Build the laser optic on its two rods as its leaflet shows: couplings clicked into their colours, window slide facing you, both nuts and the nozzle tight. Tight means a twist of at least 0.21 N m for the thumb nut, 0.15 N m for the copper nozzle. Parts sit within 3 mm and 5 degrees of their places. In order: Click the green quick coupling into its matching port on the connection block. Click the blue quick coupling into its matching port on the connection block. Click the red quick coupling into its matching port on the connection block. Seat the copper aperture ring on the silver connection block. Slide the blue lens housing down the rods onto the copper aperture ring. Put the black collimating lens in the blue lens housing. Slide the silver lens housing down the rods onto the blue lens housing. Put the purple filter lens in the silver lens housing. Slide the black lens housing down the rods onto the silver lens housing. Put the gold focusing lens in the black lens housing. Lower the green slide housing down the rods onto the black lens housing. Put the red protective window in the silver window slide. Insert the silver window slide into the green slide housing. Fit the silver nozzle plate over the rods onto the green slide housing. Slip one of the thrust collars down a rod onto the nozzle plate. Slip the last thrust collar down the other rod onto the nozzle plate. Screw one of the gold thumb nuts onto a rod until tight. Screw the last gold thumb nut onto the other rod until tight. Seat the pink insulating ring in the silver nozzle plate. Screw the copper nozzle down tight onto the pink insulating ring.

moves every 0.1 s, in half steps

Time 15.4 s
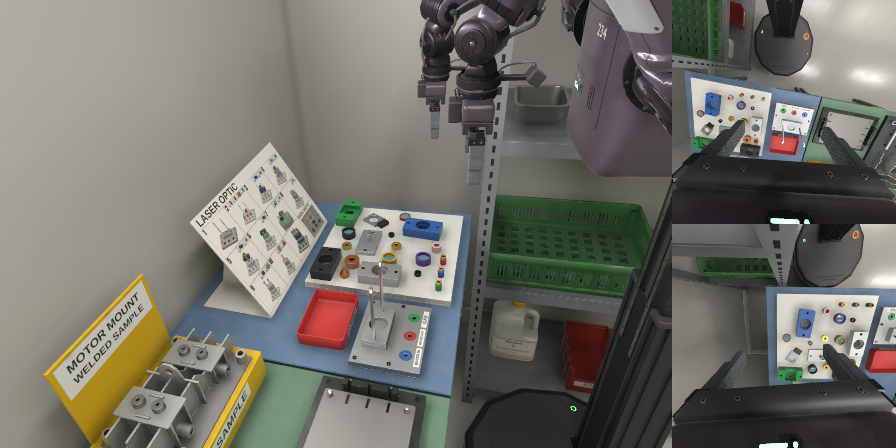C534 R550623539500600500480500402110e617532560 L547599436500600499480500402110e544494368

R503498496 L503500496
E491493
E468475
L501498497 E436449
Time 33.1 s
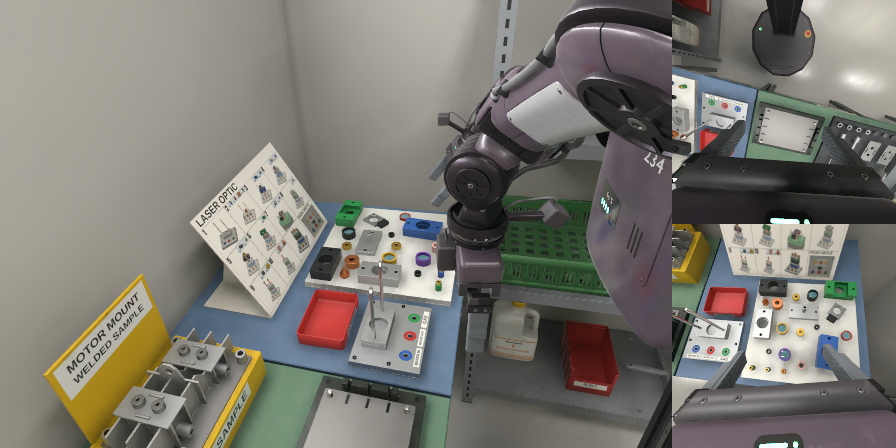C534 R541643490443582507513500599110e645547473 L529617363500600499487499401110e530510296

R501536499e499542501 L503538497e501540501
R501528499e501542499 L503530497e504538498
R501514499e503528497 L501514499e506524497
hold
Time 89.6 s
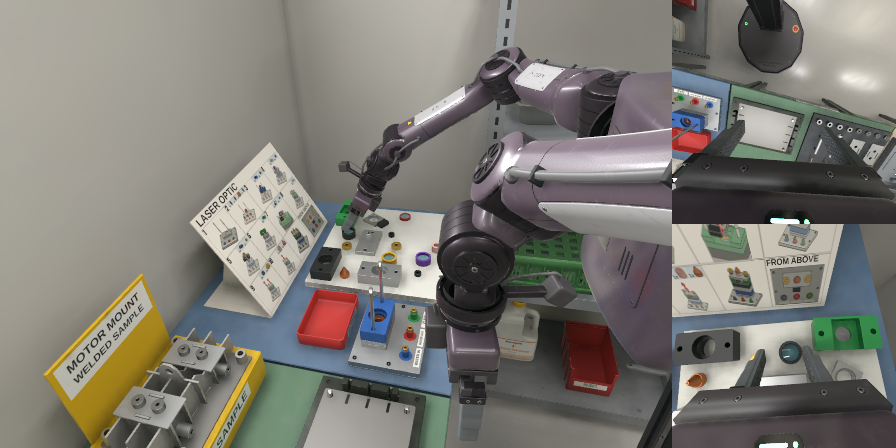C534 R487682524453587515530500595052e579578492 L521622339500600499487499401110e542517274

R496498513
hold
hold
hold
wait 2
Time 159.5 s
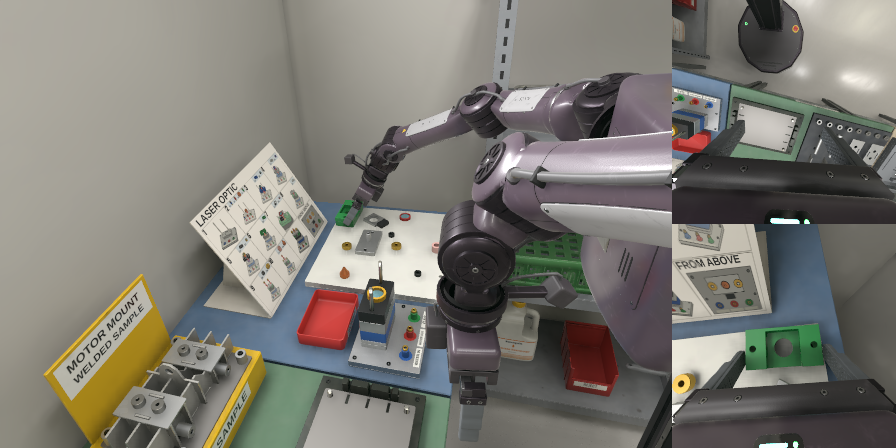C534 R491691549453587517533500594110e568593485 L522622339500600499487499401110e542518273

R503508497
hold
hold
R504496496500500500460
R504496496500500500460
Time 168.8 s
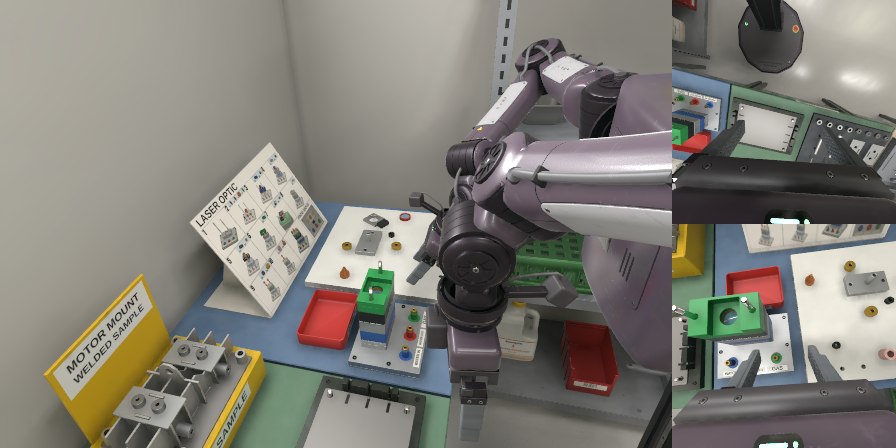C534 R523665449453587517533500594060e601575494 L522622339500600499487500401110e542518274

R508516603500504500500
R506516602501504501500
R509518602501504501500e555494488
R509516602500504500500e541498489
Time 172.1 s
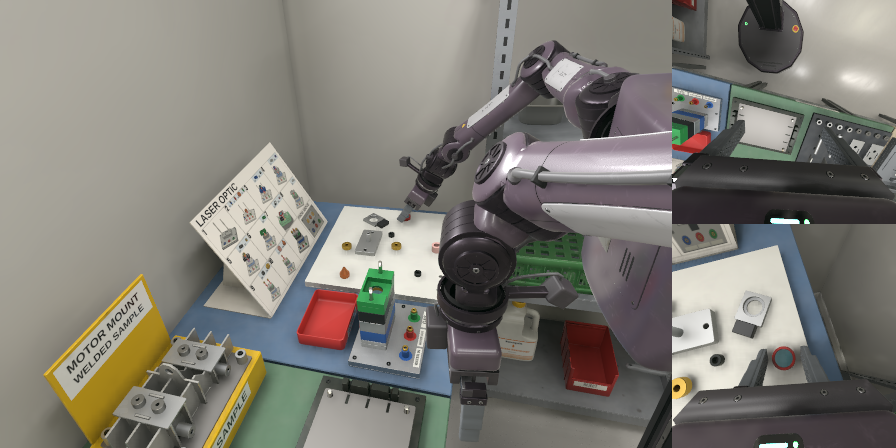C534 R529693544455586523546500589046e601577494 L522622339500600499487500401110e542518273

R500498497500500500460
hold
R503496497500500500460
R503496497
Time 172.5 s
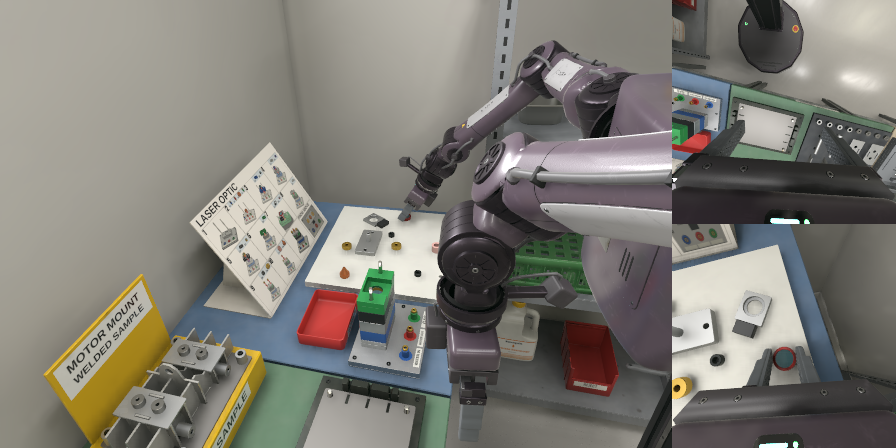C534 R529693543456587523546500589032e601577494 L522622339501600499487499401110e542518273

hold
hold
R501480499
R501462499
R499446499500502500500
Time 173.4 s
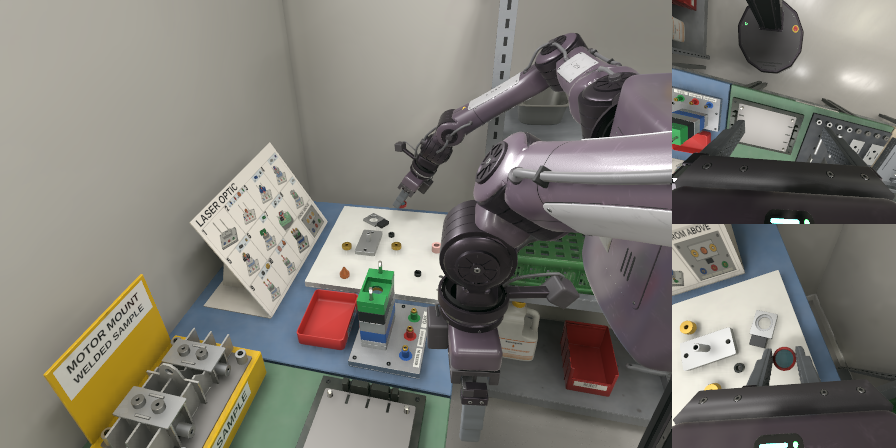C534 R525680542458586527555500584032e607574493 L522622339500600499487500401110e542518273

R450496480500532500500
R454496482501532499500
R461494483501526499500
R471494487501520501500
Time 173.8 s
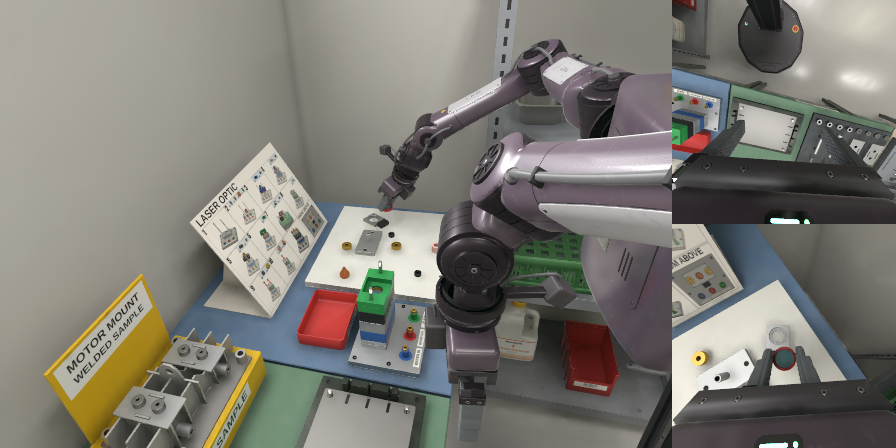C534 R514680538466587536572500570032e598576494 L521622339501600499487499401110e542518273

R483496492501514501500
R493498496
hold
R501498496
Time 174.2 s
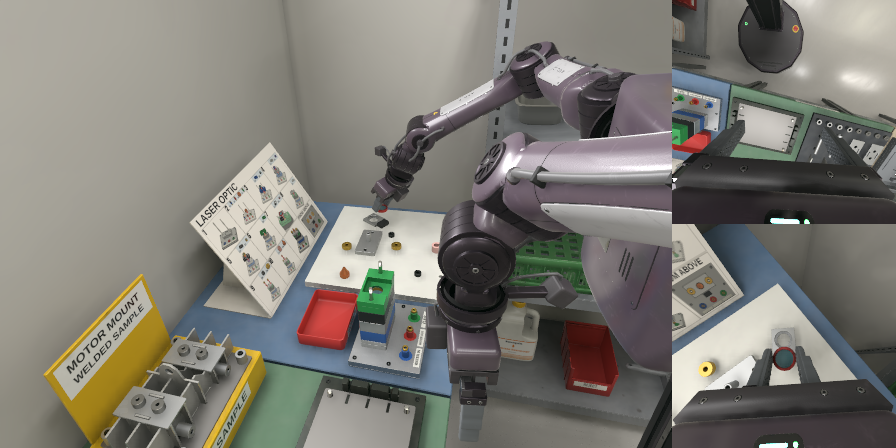C534 R512680538467586539576500565032e595577494 L522622339500600499487499401110e542518273

hold
hold
hold
R493506507e477502501
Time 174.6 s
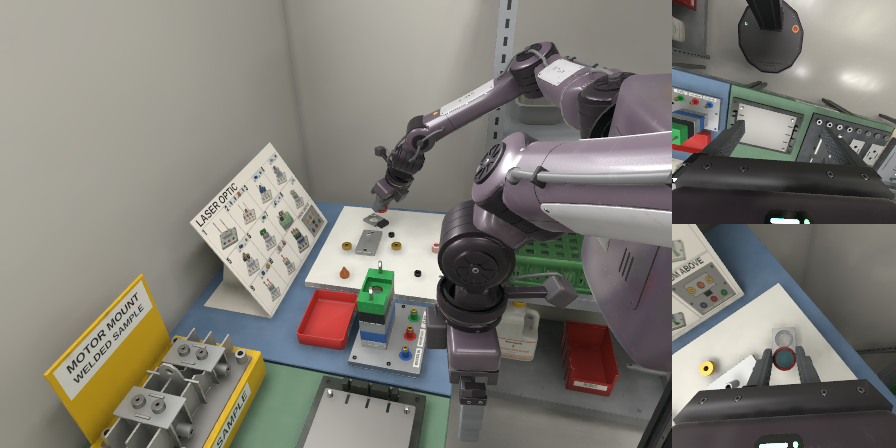C534 R512680537467586539576500565032e595577494 L522622339500600499487499401110e542518273

R486518517e458504499
R478524523500500500500e450512495
R477528525e450516492
R484526520
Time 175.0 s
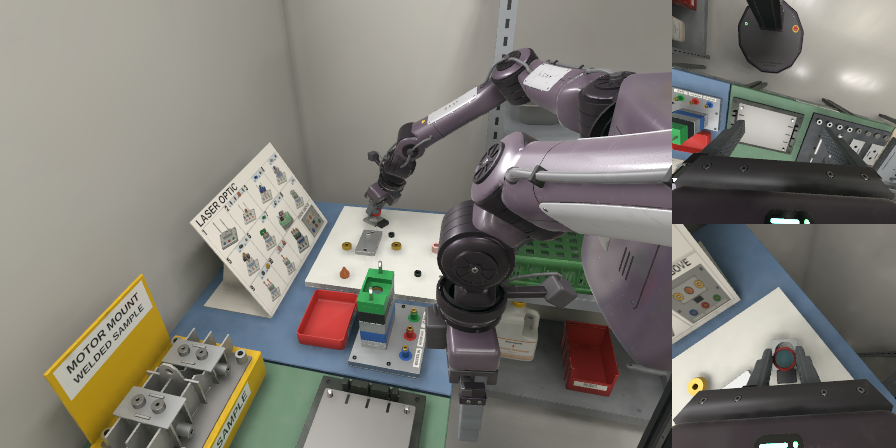C534 R506686543468587538576500565032e586579493 L521622339501600499487499401110e542517274

R489520515
R497518506
R501516499
R503512497
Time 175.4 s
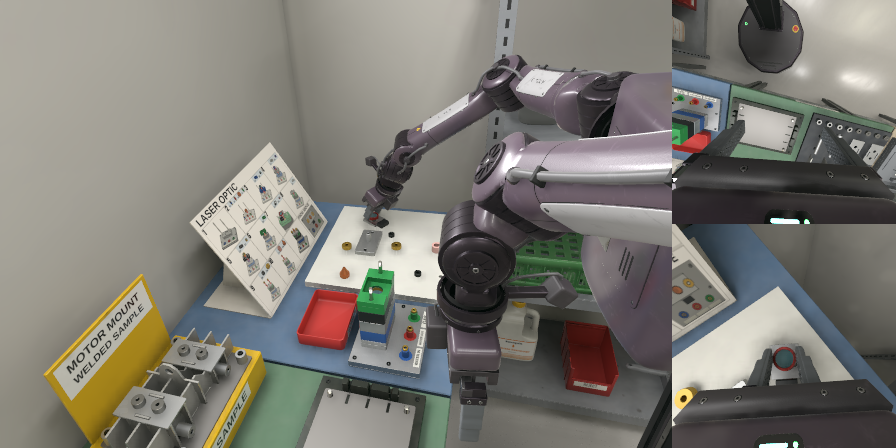C534 R505691544468587538576500565032e581582492 L522622339500600499487500401110e542518273

R503510497
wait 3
R501498499500500500510
R501498499500500500508
hold
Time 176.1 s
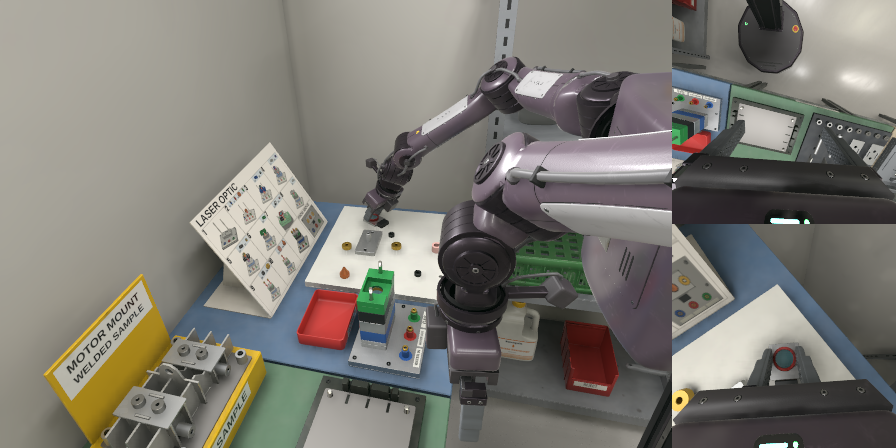C534 R505692545468587538576500565032e580582491 L522622339500600499487500401110e542517274

hold
hold
hold
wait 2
R503484497
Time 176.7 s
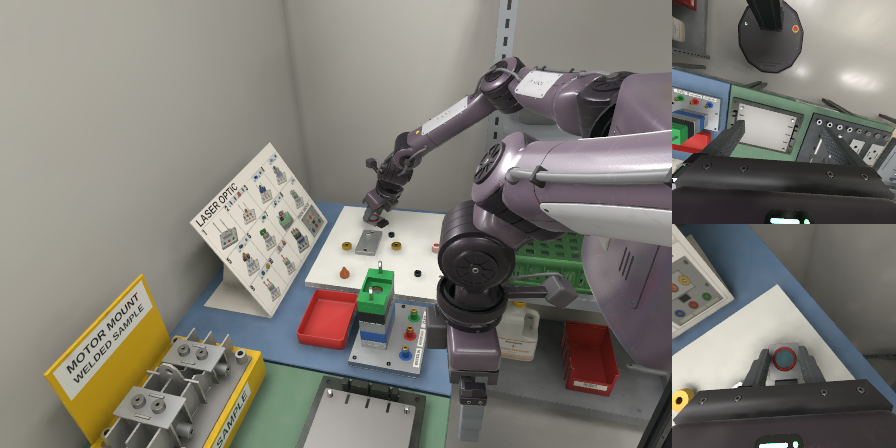C534 R505692545468587538576500565040e580582491 L522622339500600499487499401110e542517274

R504468496499500499504
R507464493497500497500
R512470487493500493500
R519478480487498491500
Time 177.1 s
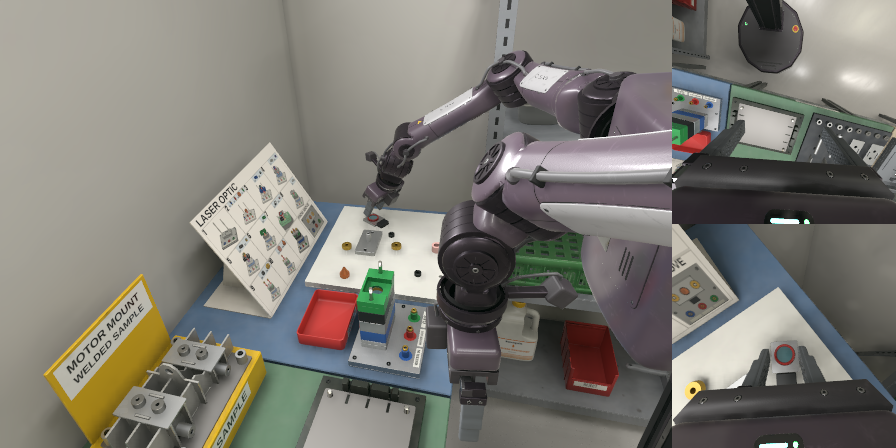C534 R506686544469588536576500565040e583579492 L522622339501600499487499401110e542518273

R523486472484498488500
R527488471482498484500
R526488472482498484500
R519492477487498488500
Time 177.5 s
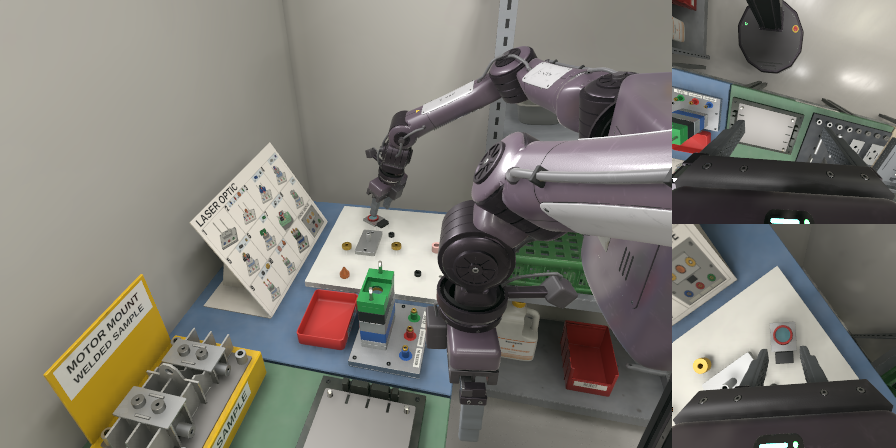C534 R512683538479595523575500566044e584578493 L522622339500600499487499401110e542517274

R514494483491498492500
hold
hold
hold
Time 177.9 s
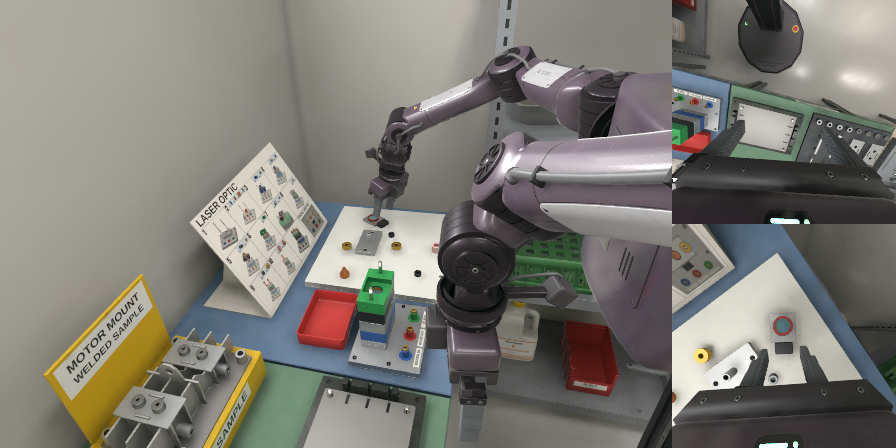C534 R513683536482597519574500567044e584577493 L522622339501600499487499401110e542517274

R503512497500502500500
R501526496500504500500
R501534496500504500500
R503536497
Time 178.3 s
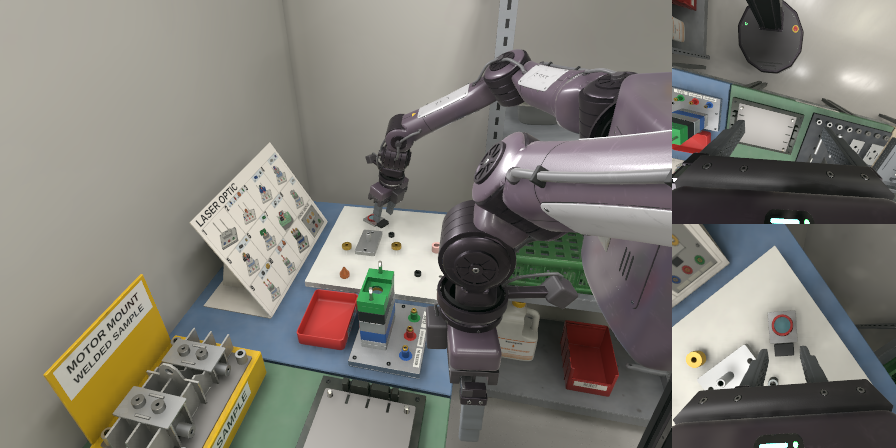C534 R513688535483597520576500565044e581579492 L522622339500600499487499401110e542517273

R501530499
R503520497
R503510497
hold
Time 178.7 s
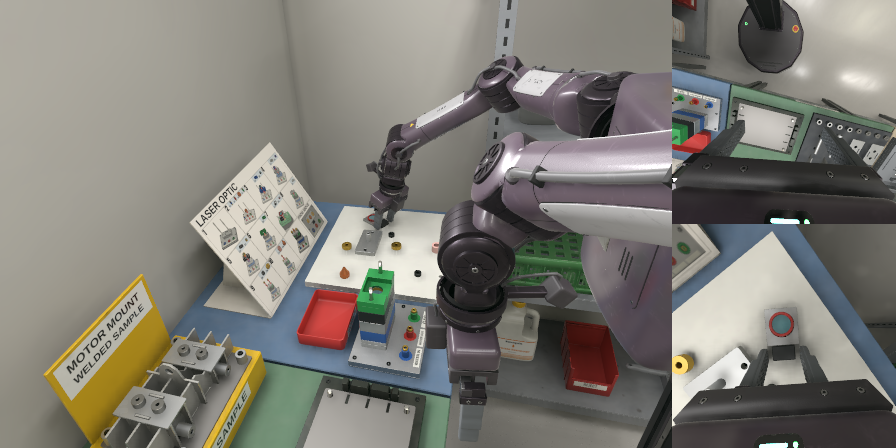C534 R513693535483597519576500565044e578582491 L522622339501600499487499401110e542517273

hold
R503496497500500500460
R503496497500500500460
R501498499500500500460
R501498499500500500460
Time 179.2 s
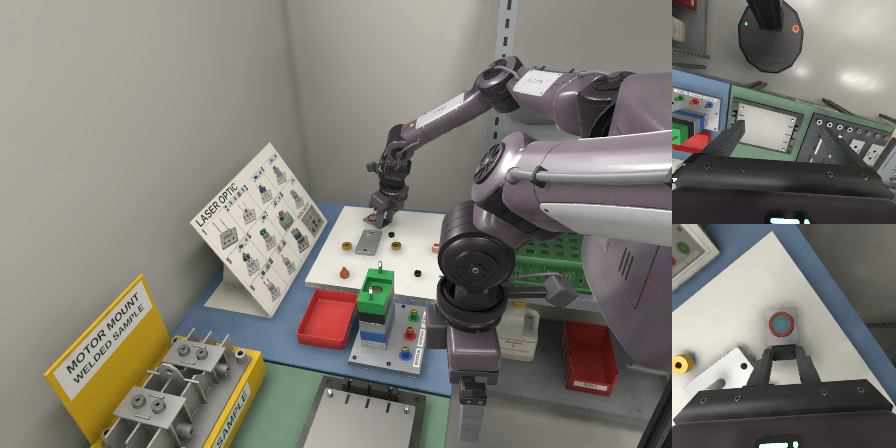C534 R513694535483597519576500565033e578582491 L522622339500600499487500401110e542517273

hold
hold
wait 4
R503480497
R503462497
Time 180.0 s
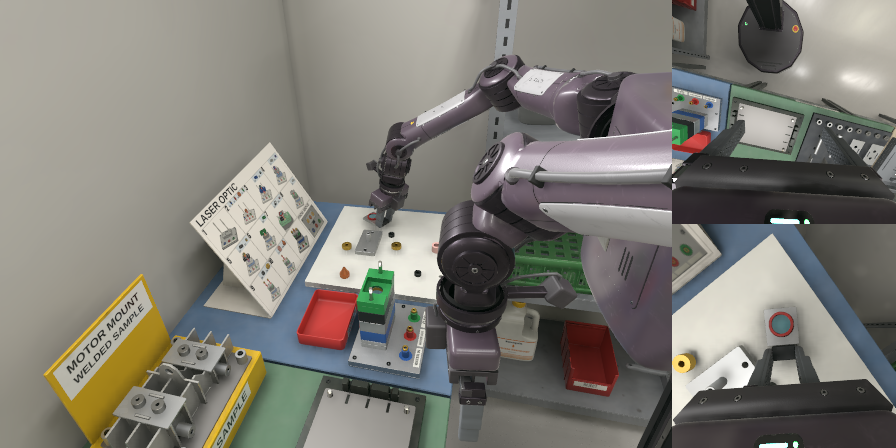C534 R514692535483597519576500565031e579581491 L522622339501600499487499401110e542518274

R503446494
R502440486500498500500
R506448470500496500500
R510460452500494500500
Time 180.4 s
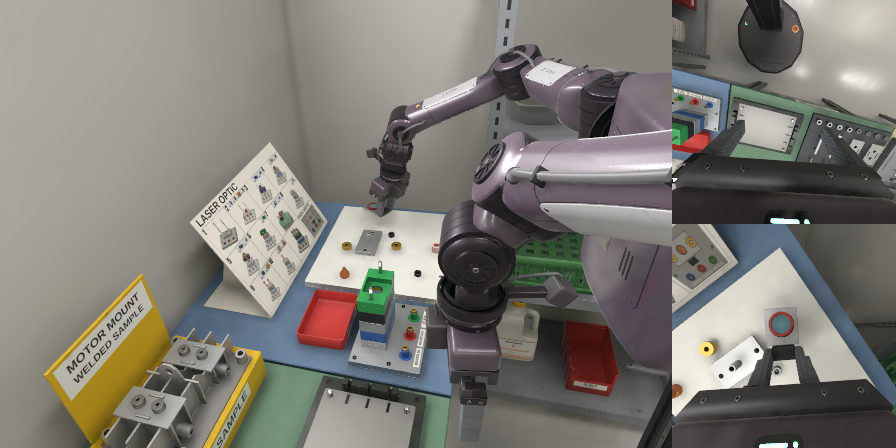C534 R514680531483597519574500567031e586577493 L522622339501600499487499401110e542518273

R513466433500490500500
R517468417500488500500
R518468407500486500500
R518468402500486500500
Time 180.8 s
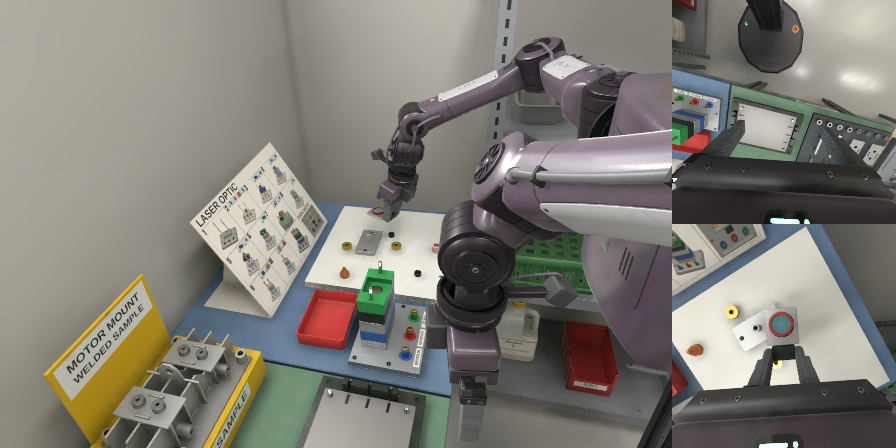C534 R518673513481597518568500574031e597574494 L522622339501600499487499401110e542518273

R518466399500486500500
R519466400500486500500
R519468400500486500500
R519468400499486499500
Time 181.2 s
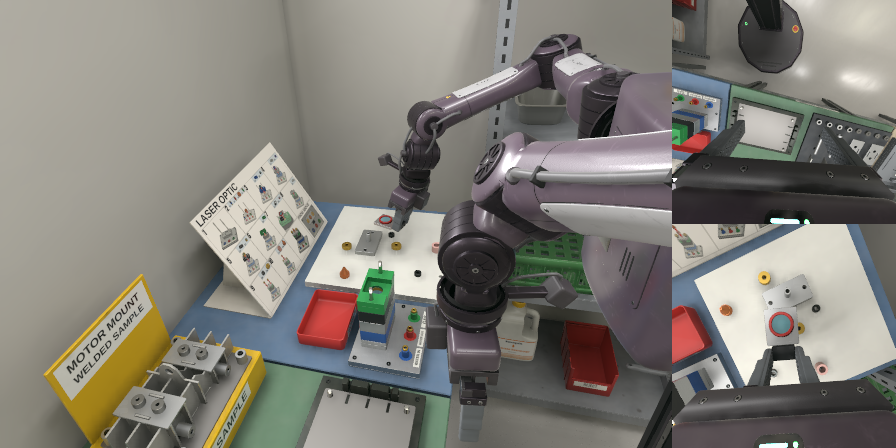C534 R521666491479596516559499580031e604573493 L522622339501600499487499401110e542517274

R519466400499486499500
R519468400500486500500
R519468400500486500500
R518468399499486499500
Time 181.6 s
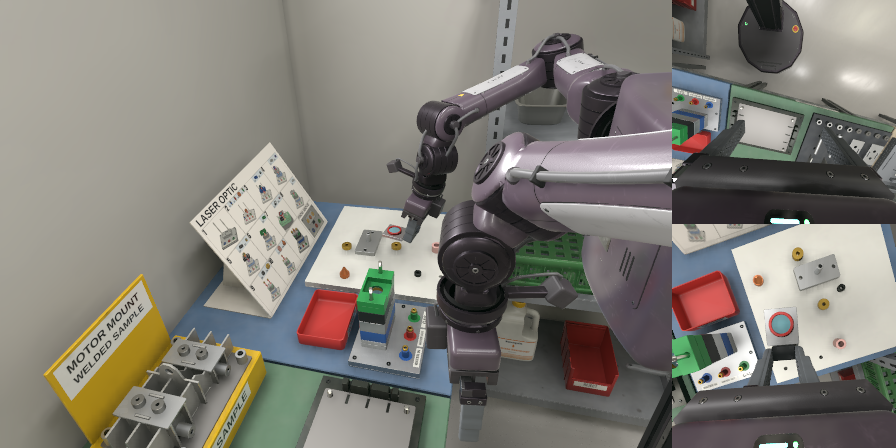C534 R525659470478597514551500586031e604573493 L522622339501600499487499401110e542517274

R513472398499484499500
R508478395500484500500
R502484395500486500500e419494499 Le499502501
R498490397500486500500e399488494
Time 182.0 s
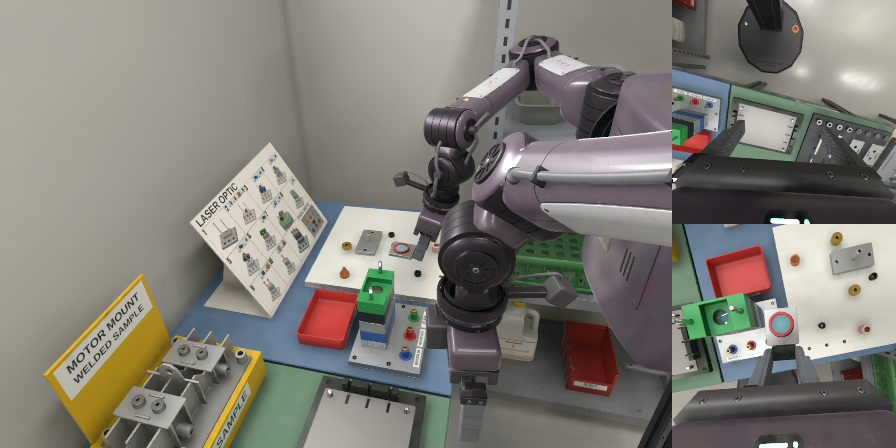C534 R526655447476597511540500592031e592573494 L522622339501600499487499401110e542518274

R494492401500486500500e392488484
R491498407499488499500e392492475
R479500423500490500500e400482469
R470504442500492500500e417472466 Le497498500
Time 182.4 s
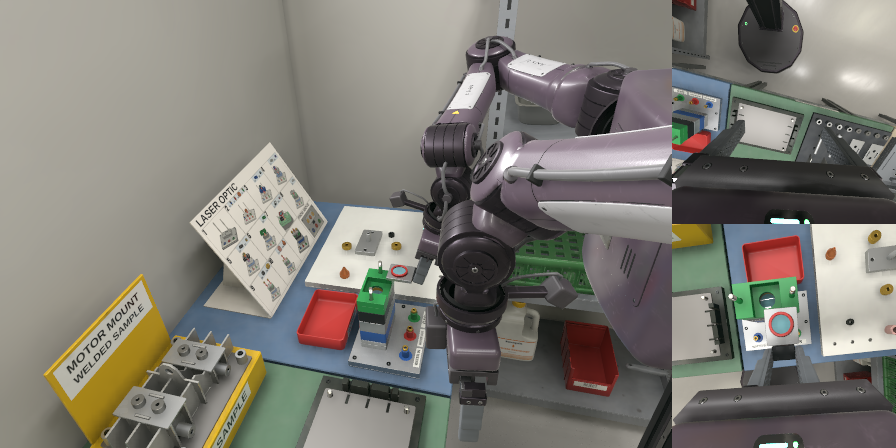C534 R522655429476597509532500595031e569570489 L521622339500600499487500401110e541516274

R457510473499494501500e444472472
R450510500
R456504509
R472506509500500500500
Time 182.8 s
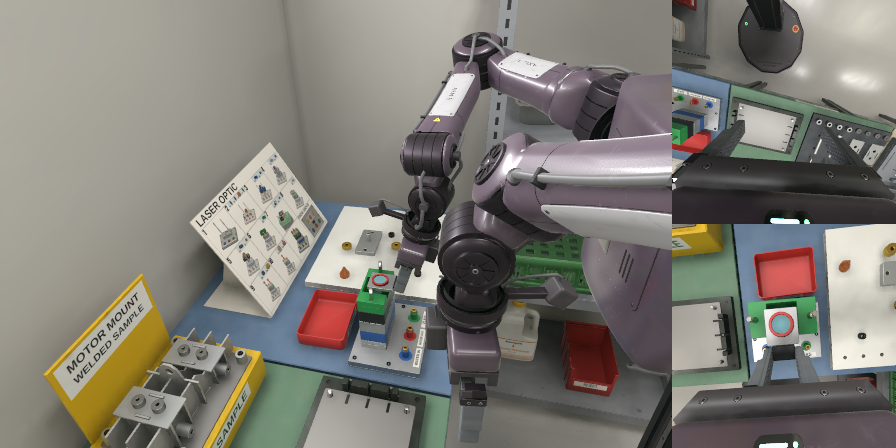C534 R513658428476597508531500595031e561567485 L522622339500600500487500401110e542518274

R486502506
hold
hold
R503498497
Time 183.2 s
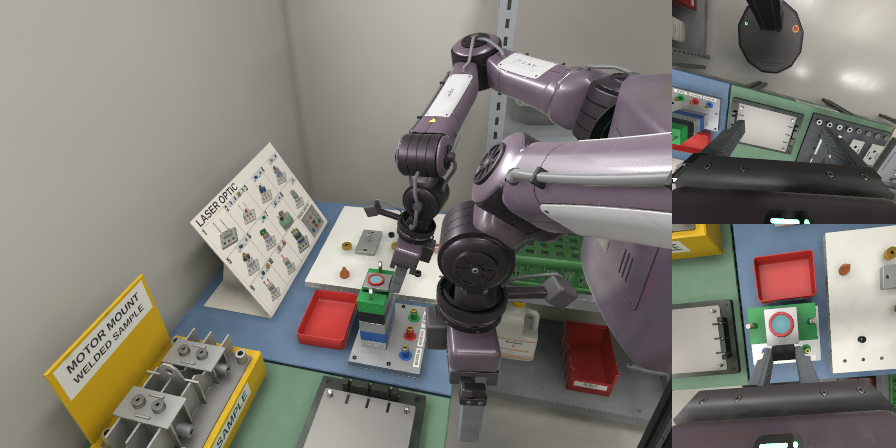C534 R511658429476597508530500595031e561567485 L522622339500600499487500401110e542518274

hold
R503500500504500498500
R503502500510500498500
R504504498511500497500e464490477
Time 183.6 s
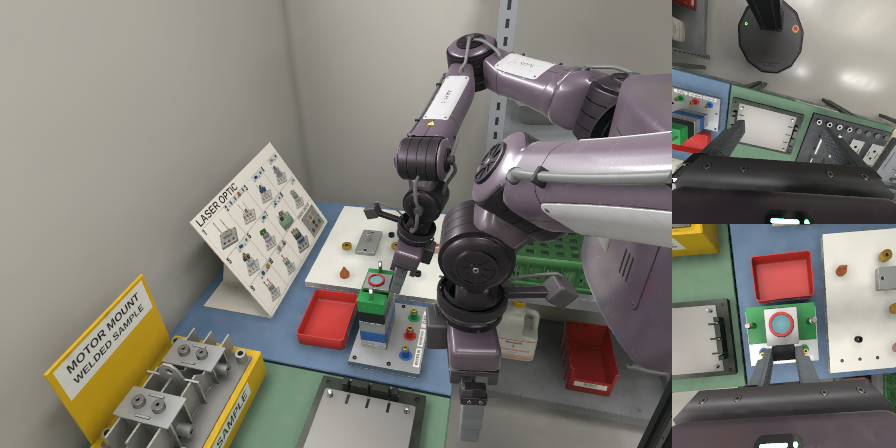C534 R512659429477596512530495595031e558567483 L522622339500600499487499401110e542518274

R504504498511500497500
R501504499e477488484
R501504499e488484489
R501502499e494492495
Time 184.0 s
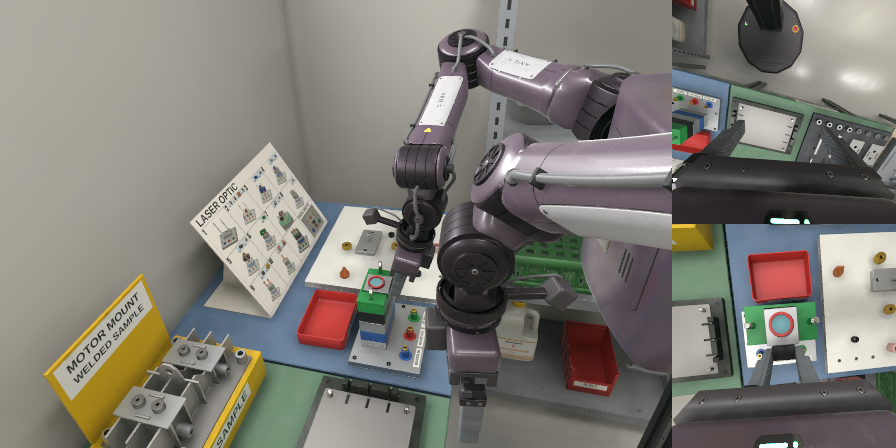C534 R511660429478596516530491595031e553563480 L521622339501600499487500401110e542518274

R503500497
R503500497496500502500
R503500497492500503500
R501500499492500503500
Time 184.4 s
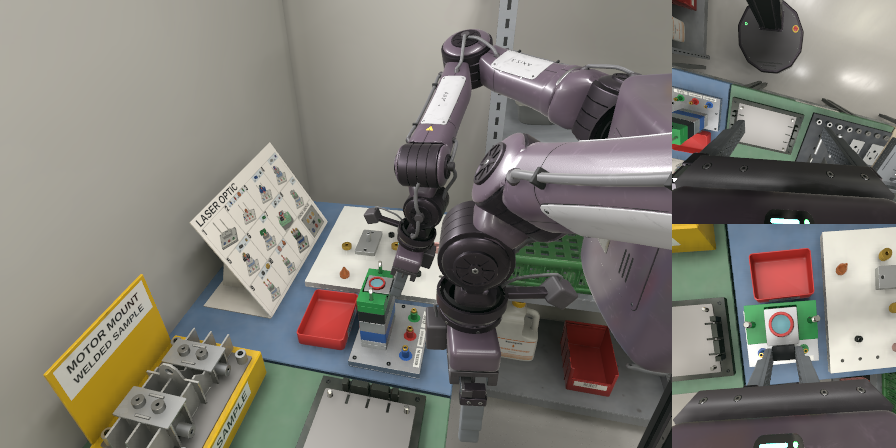C534 R512660429477596512531495595031e555564481 L522622339501600499487500401110e542518274

R501502499492500503500
R501504499493500502500
R501506499496500502500
R501508499e504516504
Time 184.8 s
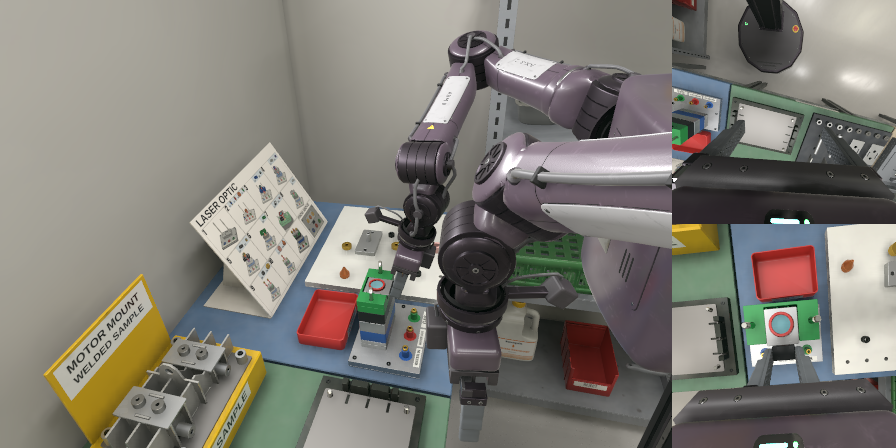C534 R512662429476597508531500595031e559566484 L522622339500600499487500401110e542518274

R501510499e503516503
R500506500e500504500
R497502500
hold
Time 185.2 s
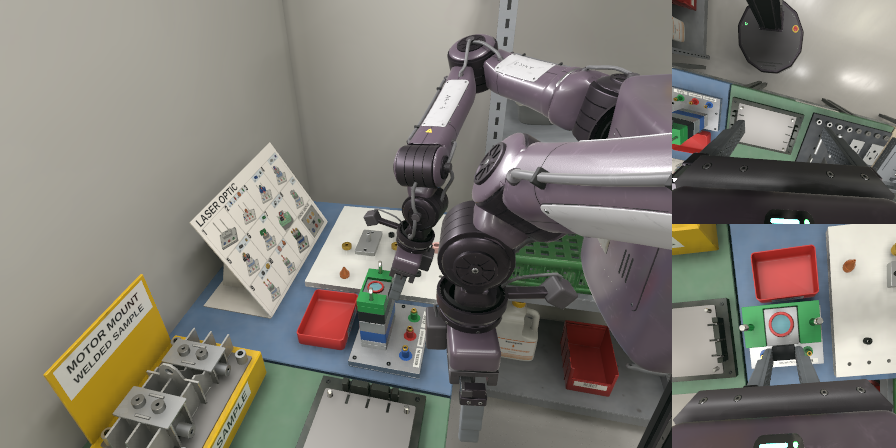C534 R511663429475597508531500595031e559567484 L522622339500600499487500401110e542518274

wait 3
R503498500500500500510
R503498500500500500508
hold
hold
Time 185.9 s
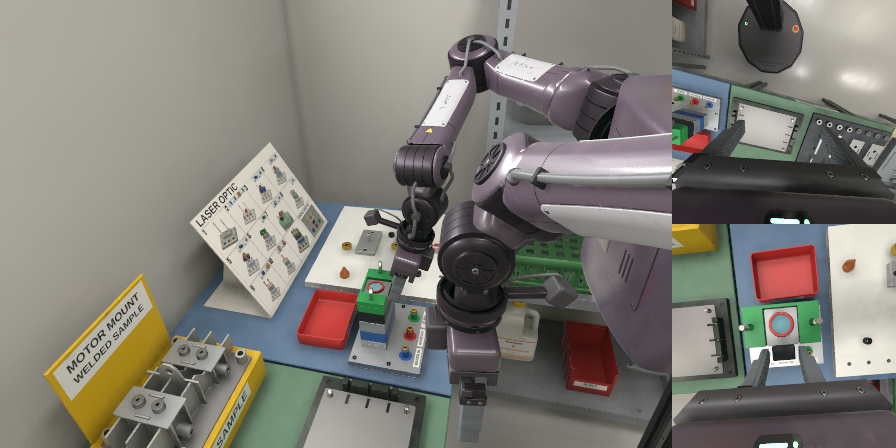C534 R511663429475597508531500595041e559567484 L522622339501600499487500401110e542518274

hold
hold
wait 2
R510486495
R518472495500500500540
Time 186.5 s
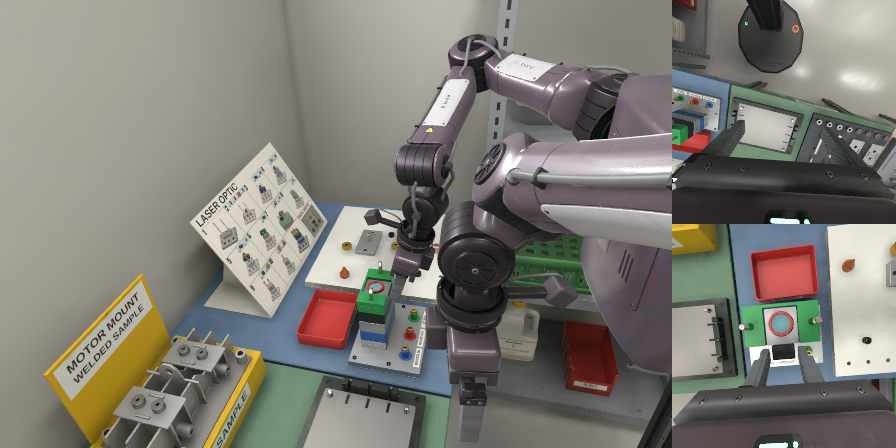C534 R512662429476597508531500595039e560567484 L522622339501600499487500401110e542518274

R522468509500500503540
R522474526500500503540
R519484547502500504540
R516494567503500506540
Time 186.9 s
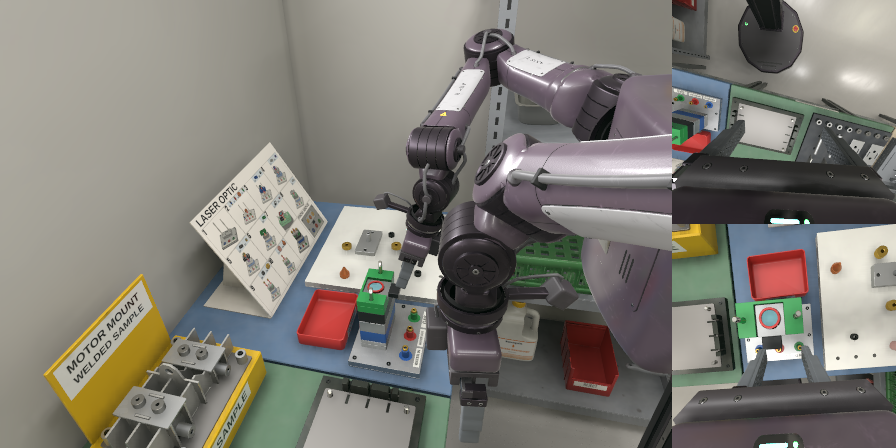C534 R516657435473596508531500595056e570567489 L522622338501600500487500401110e542518273

R517500587503500506540
R519500600502500507540
R515504604503500508500
R506510604503500508500
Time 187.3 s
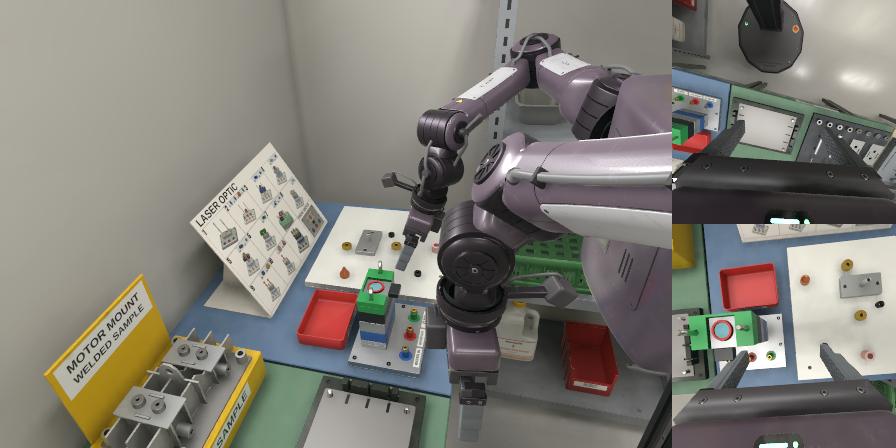C534 R519657456468594510531500595109e596573494 L522622339501600499487500401110e542518273

R495520602503500508500
R485526598503500508500
R476534596503500508500
R469540592505500510500
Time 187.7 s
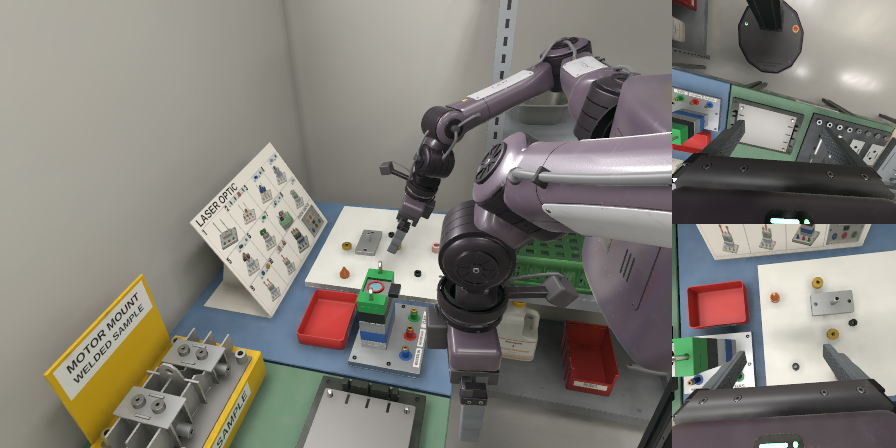C534 R517662475464592511531500595110e609575493 L522622339500600499487500401110e542518274

R465544588505500510500
R462544585503500508500
R460544583503500508500
R462544582503500508500
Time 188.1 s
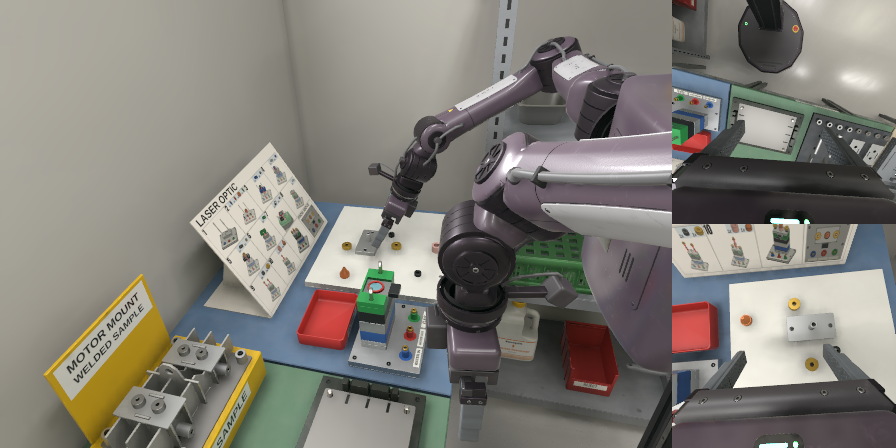C534 R508674498458589514531500595110e603575494 L522622339500600499487499401110e542518274

R466538575503498508500
R470532562503498508500
R477524542
R485514525500500503500
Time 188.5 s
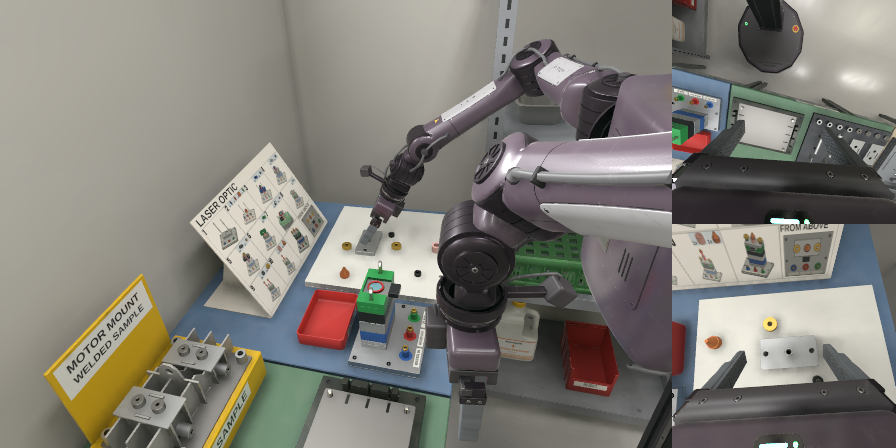C534 R501682513453587515530500595110e594576494 L522622339500600499487499401110e542518273

R493504510
hold
hold
hold
hold
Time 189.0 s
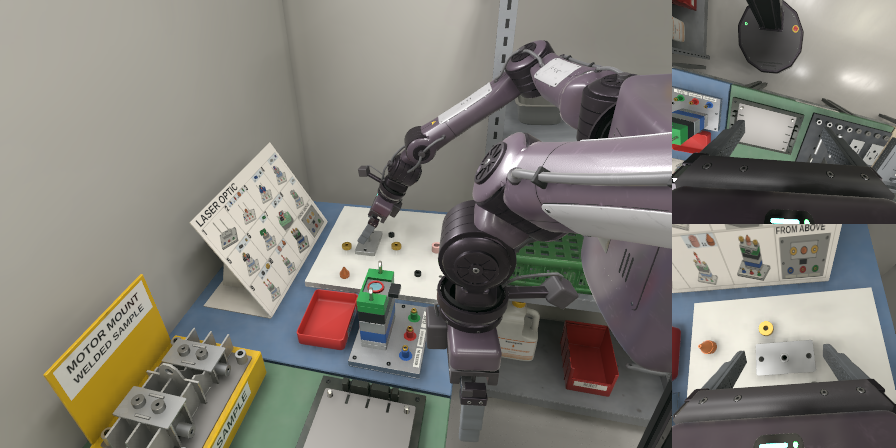C534 R500682514453587515530500595110e593576494 L522622339500600499487500401110e542518273

R500512497501502501500
R501526499
R503534497
R503534497
